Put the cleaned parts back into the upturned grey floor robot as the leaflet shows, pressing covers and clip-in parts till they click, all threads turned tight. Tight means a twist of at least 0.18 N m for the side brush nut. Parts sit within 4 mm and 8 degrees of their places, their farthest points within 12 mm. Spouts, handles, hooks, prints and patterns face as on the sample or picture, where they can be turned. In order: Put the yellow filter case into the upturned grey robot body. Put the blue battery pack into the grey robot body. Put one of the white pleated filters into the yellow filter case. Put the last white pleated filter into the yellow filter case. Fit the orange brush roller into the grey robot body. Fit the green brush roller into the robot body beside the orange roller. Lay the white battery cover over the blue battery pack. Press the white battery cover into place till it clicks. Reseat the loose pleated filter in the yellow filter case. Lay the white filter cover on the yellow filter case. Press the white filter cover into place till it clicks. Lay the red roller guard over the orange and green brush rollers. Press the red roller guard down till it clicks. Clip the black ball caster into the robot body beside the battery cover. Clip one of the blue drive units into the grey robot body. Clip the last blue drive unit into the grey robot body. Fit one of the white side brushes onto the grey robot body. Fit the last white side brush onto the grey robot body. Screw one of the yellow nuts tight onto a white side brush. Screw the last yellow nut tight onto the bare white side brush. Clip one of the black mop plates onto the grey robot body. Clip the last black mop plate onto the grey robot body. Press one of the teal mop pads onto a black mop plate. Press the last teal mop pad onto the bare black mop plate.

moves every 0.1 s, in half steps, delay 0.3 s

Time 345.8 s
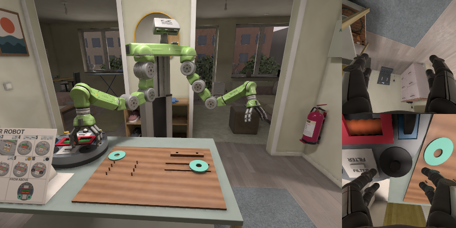C518 R392597439501599485600500509096t519444647i518557647m482555647r482445647e432565505 L656608532511590458597500526126t518574647i518426647m482426647r482574647e584587578

R603504477506466501500
R606506478504468499500
R606506478504468499500
R606506478503468500500
R606506478503470500500
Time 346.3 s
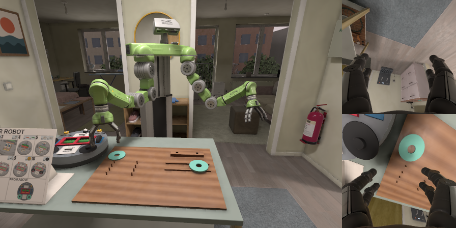C518 R419594435503599488593501537096t519444647i518557647m482555647r482445647e442563505 L656608532511590458597500526126t518574647i518426647m482426647r482574647e583587578

R606506478504470499500
R608504477504470499500
R606504475503468500500
R606506478501468502500
R606506478501470502500
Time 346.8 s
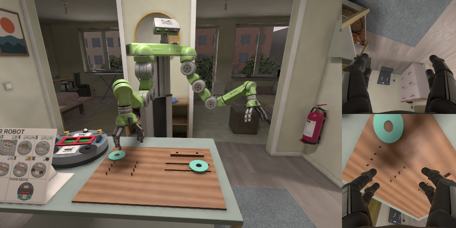C518 R449594430505600493578500562096t519444647i518557647m482555647r482445647e452561503 L656608532511590458597500526126t518574647i518426647m482426647r482574647e583587578

R606504478501470502500
R606504478501470502500
R608506477501470502500
R608506477501470502500
R609504478501468502500e556474481
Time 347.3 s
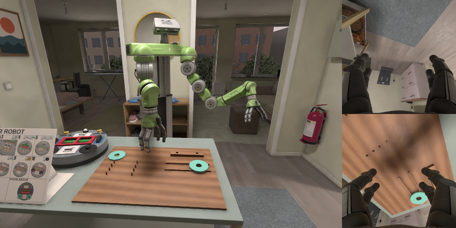C518 R478594425504600497557500582096t519444647i518557647m482555647r482445647e462558496 L656608532511590458597500526126t518574647i518426647m482426647r482574647e583587578

R608504477501468502500e558470481
R608508477501466502500e560470480
R599520478500468503500
R586534481498474501500
R564552485499484498500
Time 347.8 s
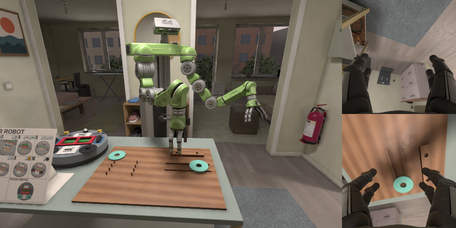C518 R508594421501600500530500595096t519444647i518557647m482555647r482445647e477553487 L656608532511590458597500526126t518574647i518426647m482426647r482574647e583587578

R538568487
R516560491499498498500
R504532492
hold
hold
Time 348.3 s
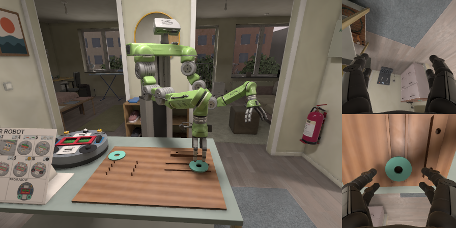C518 R528604418499600501511500599096t519444647i518557647m482555647r482445647e489552481 L656608532511590458597500526126t518574647i518426647m482426647r482574647e583588578

hold
R501524494
R499542496
R500548497
R501546494
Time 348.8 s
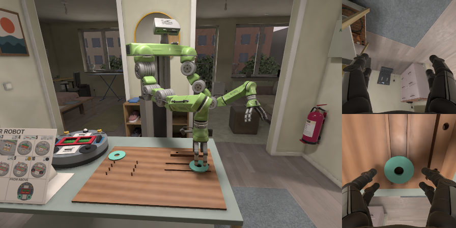C518 R528607417500600500510500599096t519444647i518557647m482555647r482445647e489554481 L656608532511590458597500526126t518574647i518426647m482426647r482574647e583588578

R501542494
R501534494
R502522496
hold
hold
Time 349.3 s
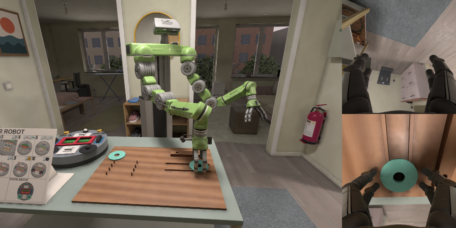C518 R528618417500600500510500599096t519444647i518557647m482555647r482445647e489559481 L656608532511590458597500526126t518574647i518426647m482426647r482574647e583588578

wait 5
Rt500506500i500495500m500495500r500505500
Rt500512500i500490500m500489500r500510500
Rt500512500i500489500m500488500r500511500
Ri500489500m500495500r500509500
Ri500496500m500495500r500504500
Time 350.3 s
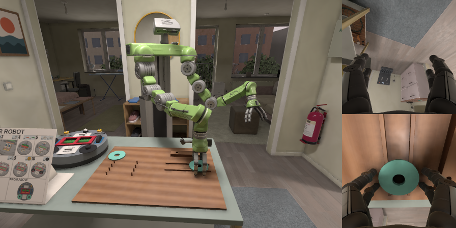C518 R528620418500600500510500599094t519445647i518556647m482555647r482445647e488560481 L656608532511590458597500526126t518574647i518426647m482426647r482574647e583588578

Rt500495500m500499500r500501500
Rt500496500i500495500m500492500r500506500
Rt500499499i500493499m500492499r500508499
R502498496t500505500i500498500m500499500r500501500
R502488496t500502500i500499500m500501500r500499500
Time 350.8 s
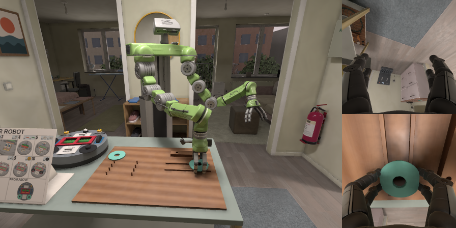C518 R528620418500600500510500599072t519456647i518544647m482544647r482456647e488560481 L656608532511590458597500526126t518574647i518426647m482426647r482574647e583588578

R501480494t500503500i500502500m500504500r500497500
R501484494m500502500
hold
R501502494i500501500
R501504494
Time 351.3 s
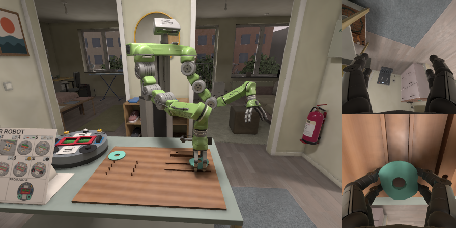C518 R528617418500600500510500599068t519456647i518540647m482540647r482459647e488559481 L656608532511590458597500526126t518574647i518426647m482426647r482574647e583588578

hold
hold
R501496494
R501488494
R499484496
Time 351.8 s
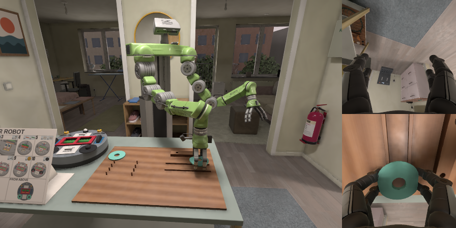C518 R528615418500600500511500599068t519458646i518542647m482542647r482459647e489558481 L656608532511590458597500526126t518574647i518426647m482426647r482574647e583588578

R500488497
R502494496
hold
hold
hold
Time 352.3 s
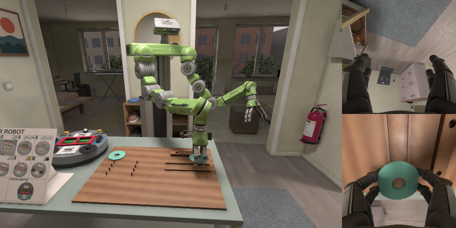C518 R528611418500600500510500599068t519458646i518542647m482542647r482459647e488556481 L656608532511590458597500526126t518574647i518426647m482426647r482574647e583588578

R492470496
R480438497
R456432501500504500500
R434444505500508500500
R418466507503518500500
